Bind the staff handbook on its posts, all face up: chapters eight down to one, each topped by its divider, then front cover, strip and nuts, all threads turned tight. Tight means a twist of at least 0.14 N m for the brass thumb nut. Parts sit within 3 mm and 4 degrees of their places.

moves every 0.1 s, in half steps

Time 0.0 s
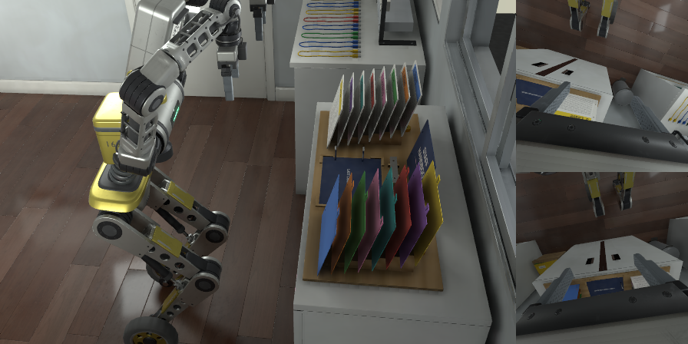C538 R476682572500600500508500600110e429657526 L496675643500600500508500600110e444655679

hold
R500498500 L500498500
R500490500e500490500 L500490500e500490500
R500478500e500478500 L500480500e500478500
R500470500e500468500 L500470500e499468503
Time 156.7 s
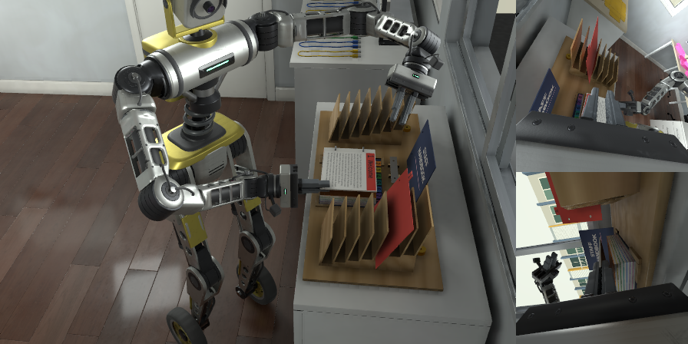C538 R538738534600501496499600491003e436706490 L579692534464563431408463514014e571668639

L513512396485494491500
L513512396485494491500
L513512396485494491500
L514510402487494490500
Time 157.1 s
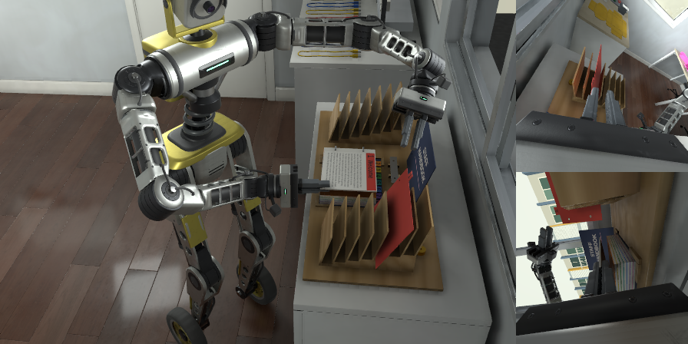C538 R538738534600501496499600491003e436706490 L581694513469558425406470515014e572671622

L511508421490494493500
L509506446491494495500
L506502473
hold
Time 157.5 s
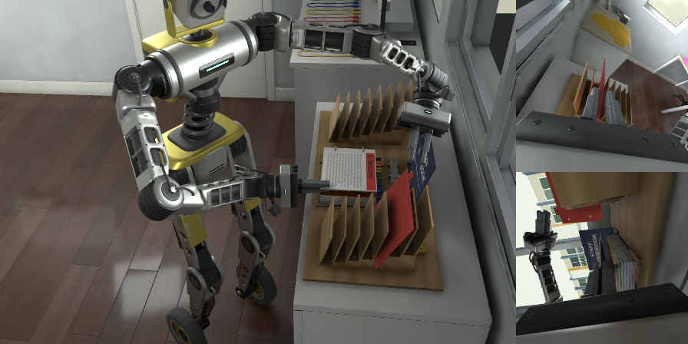C538 R538738534600501496499600492003e436706490 L583695501474555420404474513014e570673611

hold
L500500500
L500502500
L498512501501500508500
L494524501503500516500
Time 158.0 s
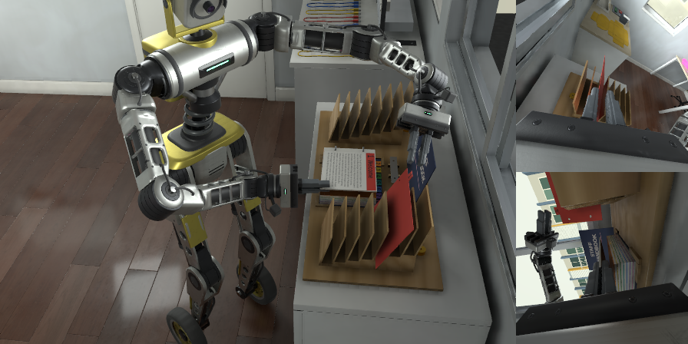C538 R538738534600501496499600491003e436706490 L583697501472554421406470513014e570673611

L491536500504500524500
L490544502503500527500
L488544503502500519500
L484540503500500511500
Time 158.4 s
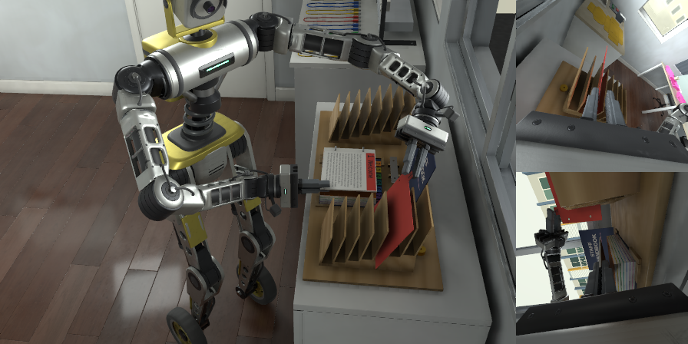C538 R538738534600501497499600491003e436706490 L580706501464550422412455512014e569679609

L481536502
L484532503
L490518502
hold
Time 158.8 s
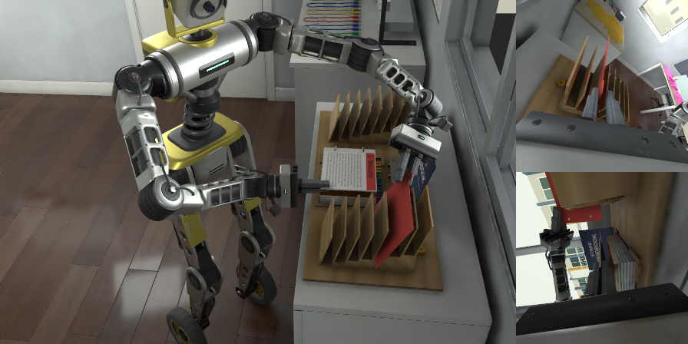C538 R538738534600501496499600491003e436706490 L577711502463550422412454512014e569683611

L500500500
R500500500500500500510 L500500500500500500486
hold
L500500500
hold
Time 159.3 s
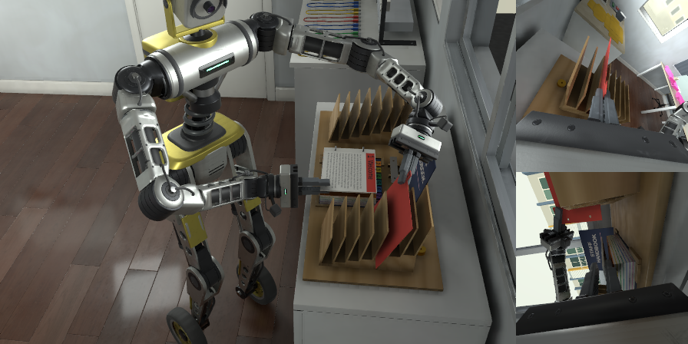C538 R538738534600501496499600492013e436706490 L578712502463550421412454512001e569683611

R498500496 L498496501500502500500
R495500478 L503476501499502494500
R489496459500500500517e480478480 L507450506499500483500
R475482459 L512424512498500475500e511448526
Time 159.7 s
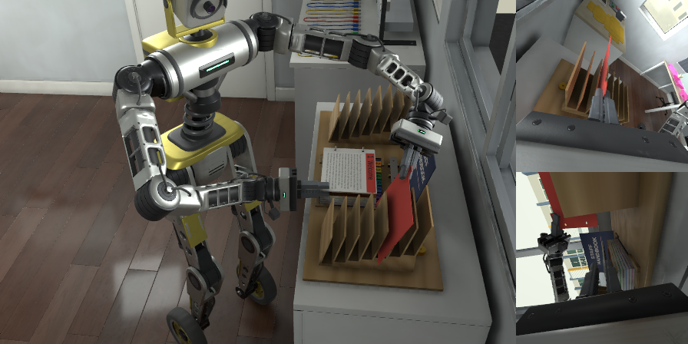C538 R537737529600501497499600491017e434704488 L578706502466552421409461513001e570679612

R467466471499500498500 L518410521496500476500
R469448485499502492500 L524410535497500484500
R481428502501504482500 L527414551499500492500
R500422511501506473500e505500502 L532418562
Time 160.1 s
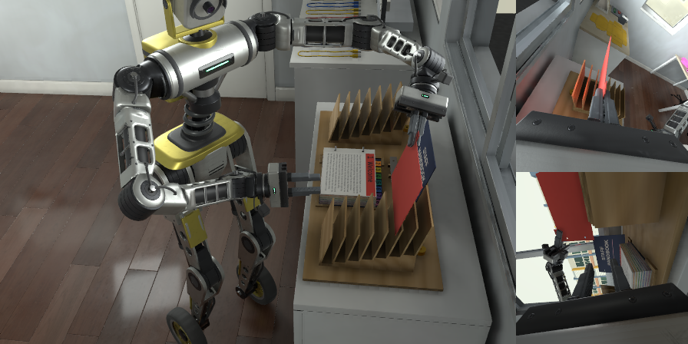C538 R531726525600494495506599491030e427700484 L583686510474554420404474513001e572669620

R516424512501506467500e526508510 L531422565
R525424513501506462500 L528424564
R523430512502506464500 L525432561502500504500
R516442511500506471500 L514458557503502512500
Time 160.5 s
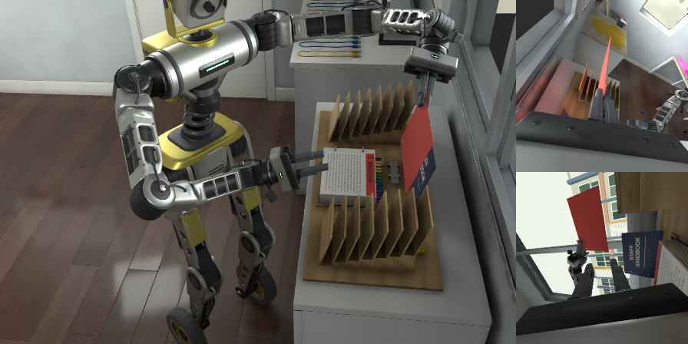C538 R535709528594468490531595491030e433703488 L589670524474555421405473513001e572663628

R511460506500504480500 L502486554503504521500
R506480504500502489500 L493514549504504529500
L485530546506504534500
L480536544507504536500
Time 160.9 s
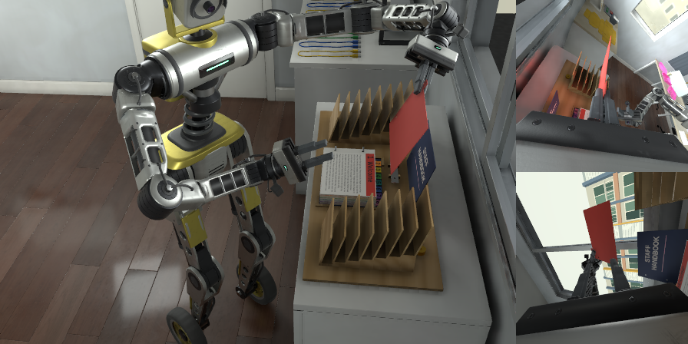C538 R537704529591459488540591490030e436705489 L588671535460551423413453514001e572665635

L480536544507504536500
L483534545507504536500
L483534545508504538500
L483534545507506536500
